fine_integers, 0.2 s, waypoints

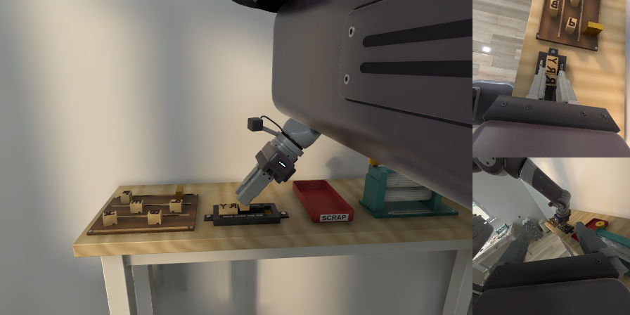R 289 -181 1045, 45 89 -7, 83 -45 -33, 94. L 463 173 853, 4 65 -76, 100 -7 -2, 25. Base. Camera -119 276 1119, 95 -14 -29, -15 -99 -1
28866,-18107,104498,-16773,-6740,-12676,9400,46268,17254,85293,-18838,-17393,-6819,2467,0,0,0

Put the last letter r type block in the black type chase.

28870,-18098,104500,-16783,-6757,-12680,9400,46289,17361,84722,-18846,-17397,-6826,0,6,-2,0
